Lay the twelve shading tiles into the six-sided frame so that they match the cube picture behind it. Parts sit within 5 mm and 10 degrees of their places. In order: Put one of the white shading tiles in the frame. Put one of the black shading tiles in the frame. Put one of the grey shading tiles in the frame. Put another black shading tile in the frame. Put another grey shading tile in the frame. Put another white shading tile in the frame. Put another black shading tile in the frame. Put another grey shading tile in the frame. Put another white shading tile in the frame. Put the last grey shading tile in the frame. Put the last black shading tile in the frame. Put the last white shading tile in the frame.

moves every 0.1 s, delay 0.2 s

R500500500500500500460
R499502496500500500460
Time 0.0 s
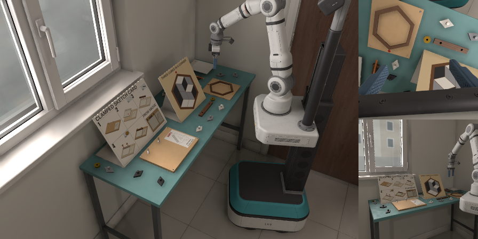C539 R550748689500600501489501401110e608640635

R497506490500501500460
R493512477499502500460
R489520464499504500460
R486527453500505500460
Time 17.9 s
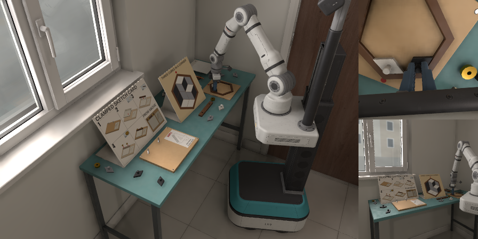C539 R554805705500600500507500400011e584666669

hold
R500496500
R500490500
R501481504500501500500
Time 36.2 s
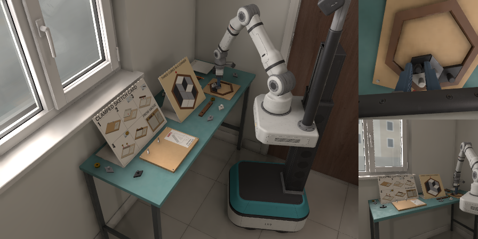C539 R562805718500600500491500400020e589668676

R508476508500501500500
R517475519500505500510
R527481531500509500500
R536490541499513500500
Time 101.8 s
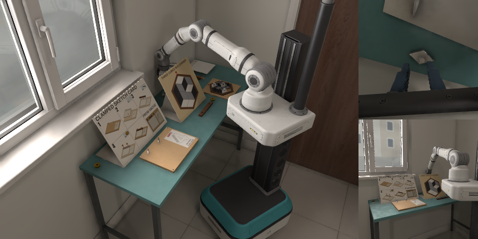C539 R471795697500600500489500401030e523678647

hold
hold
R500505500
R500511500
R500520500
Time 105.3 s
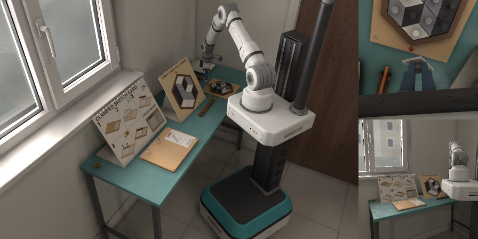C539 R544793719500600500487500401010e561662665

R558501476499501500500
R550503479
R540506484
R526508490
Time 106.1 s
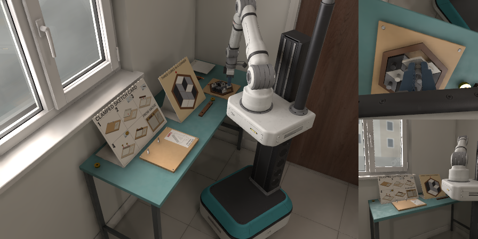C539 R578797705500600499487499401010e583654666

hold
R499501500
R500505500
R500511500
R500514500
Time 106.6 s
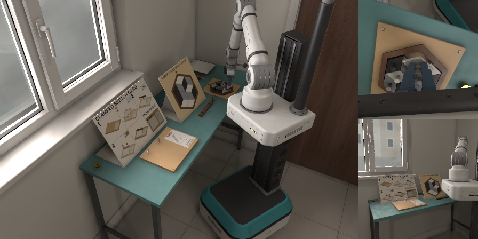C539 R578797705500600499487499401010e583654666

R500514500
R500512500501500500500
R500510500
R499506501
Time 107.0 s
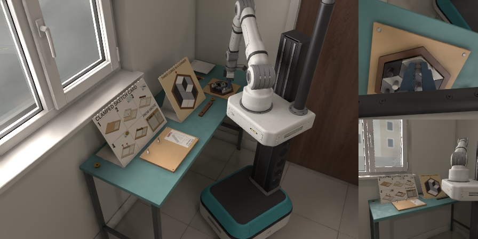C539 R578803705500600500487500401010e582659669

hold
hold
hold
R500500500500500500510
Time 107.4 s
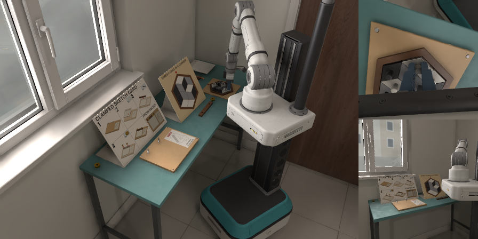C539 R578805705500600500487500401010e582661670

hold
hold
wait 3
R500497499
R500491499
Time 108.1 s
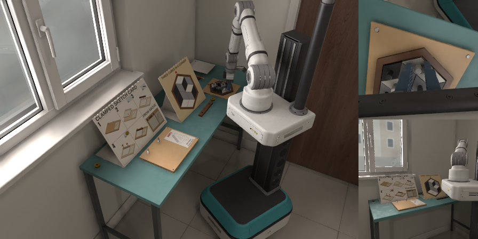C539 R578805705500600500487500401020e582661670

R500479500
R500465501
R500453500500500500540
R500445500500500500540
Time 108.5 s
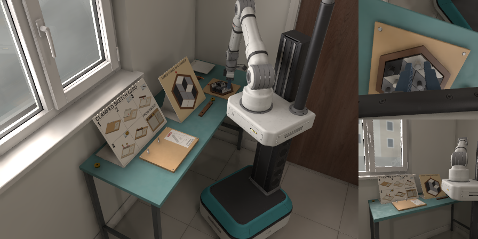C539 R578799705500600500487500401020e582657668

R500446500500500500540
R500454500499500500540
R499466500499500500540
R499478500499500500540
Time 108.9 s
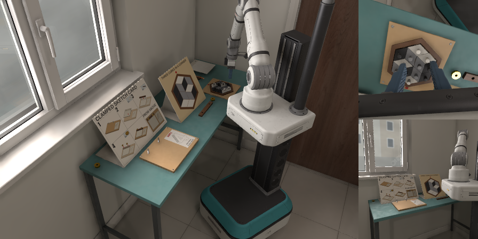C539 R578776705500600500487500401051e584639655

R500488500500500500540
R500495500500500500540
R500499500500500500532
hold
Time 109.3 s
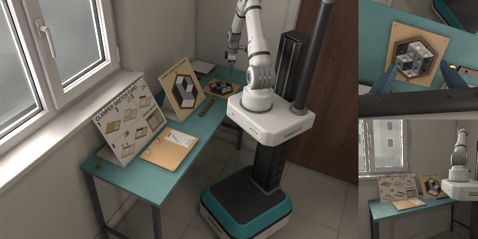C539 R578769705500600500487500401082e584635652

hold
hold
hold
hold
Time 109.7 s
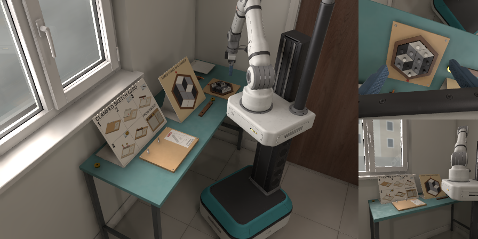C539 R578769705500600500487500401110e584635652

hold
hold
hold
hold
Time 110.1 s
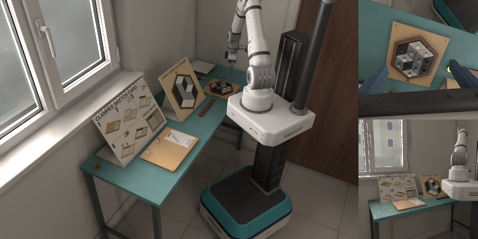C539 R578770705500600500487500401110e584635652

hold
hold
hold
hold
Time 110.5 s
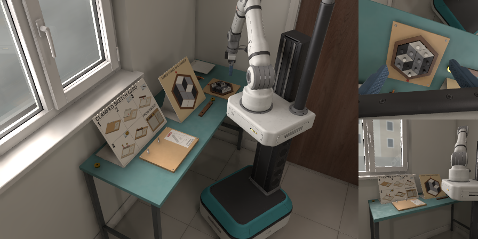C539 R578770705500600500487500401110e584635652

done
